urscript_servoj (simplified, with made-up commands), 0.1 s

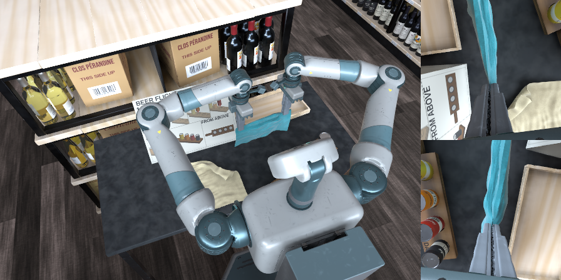R joints 99 47 -85 113 -80 98 -26, 546 -234 191, 0 0 -100, 100 7 0, 2. L joints 100 15 -86 102 101 -93 2, 533 -20 190, -1 -1 -100, -100 -7 1, 2. Torso joints 690. Base. Camera -238 292 1205, 59 -13 -80, -31 -95 -7
right: servoj([1.7251, 0.8138, -1.4762, 1.9763, -1.3973, 1.7123, -0.4624])
right: rq_move(251)
left: servoj([1.7496, 0.2596, -1.5093, 1.7842, 1.7643, -1.6268, 0.0392])
left: rq_move(251)
set_torso([0.690])
set_base([0.000, 0.000, 0.0000])

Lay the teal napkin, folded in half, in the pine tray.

right: servoj([1.7273, 0.8131, -1.4777, 1.9768, -1.3995, 1.7172, -0.4614])
right: rq_move(255)
left: servoj([1.7534, 0.2584, -1.5120, 1.7851, 1.7648, -1.6339, 0.0406])
left: rq_move(247)
set_base([0.006, -0.054, 0.0018])
